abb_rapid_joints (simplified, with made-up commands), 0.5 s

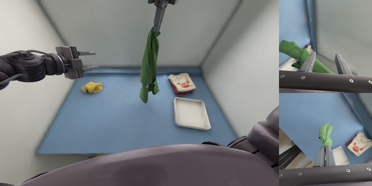R joints 153 9 -139 69 -84 68 82, 527 -141 551, 8 9 -99, 73 -68 0, 2. L joints 127 79 -115 130 -30 0 29, 527 138 435, 67 -62 -42, 48 -8 88, 49. Torso joints 788. Base. Camera 128 -10 690, 59 -9 -80, -16 -99 0
T_ROB_R: MoveAbsJ [153.2,9.0,-139.0,69.2,-84.1,67.8,81.8], v10, fine, tool0;
T_ROB_R: g_MoveTo 2.5;
T_ROB_L: MoveAbsJ [127.3,78.9,-114.9,129.8,-30.2,-0.1,29.5], v10, fine, tool0;
T_ROB_L: g_MoveTo 49.2;
Set_torso [788.0];
Set_base [0.0,0.0,0.0];

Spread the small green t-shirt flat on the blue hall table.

T_ROB_R: g_MoveTo 3.2;
